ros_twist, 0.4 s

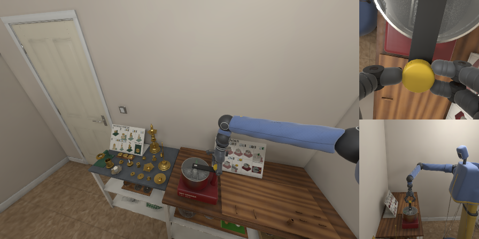R 740 -21 1066, -1 0 -100, 97 22 -1, 35, tips 0 -32 159, 15 25 160, -15 26 160. Base. Camera 144 26 1760, 82 30 -50, 34 -94 0

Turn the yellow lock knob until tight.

twist: {linear: {x: 0.000, y: 0.000, z: 0.002}, angular: {x: 0.01, y: -0.01, z: 1.10}}
gripper: {position: 0.045}
thumb: {thumb_x: 0.000, thumb_y: -0.010, thumb_z: 0.001}
index: {index_x: 0.000, index_y: 0.014, index_z: -0.002}
middle: {middle_x: 0.000, middle_y: 0.017, middle_z: 0.001}
cmd_vel: {linear: {x: 0.000, y: 0.000}, angular: {z: 0.000}}
